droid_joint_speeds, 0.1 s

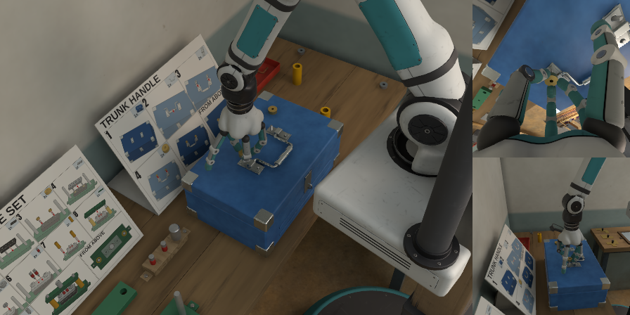R joints -15 28 127 0 25 -166, 454 103 197, 0 0 -100, -100 -1 0, 20, tips 0 -16 147, 90 -30 145, 11 15 147, -11 16 146, -90 -29 145. Torso joints 860. Base. Camera -197 744 1213, 48 -45 -75, -73 -68 -5

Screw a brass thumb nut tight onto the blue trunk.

[0.02, 0.03, 0.00, 0.00, -0.02, -0.03, 0.97, 0.000, 0.000, 0.000, 0.000, 0.000, 0.000, 0.000, 0.000, 0.000, 0.000, 0.000, 0.000, 0.000, 0.000, 0.000, 0.000, 0.000, 0.000, 0.00]
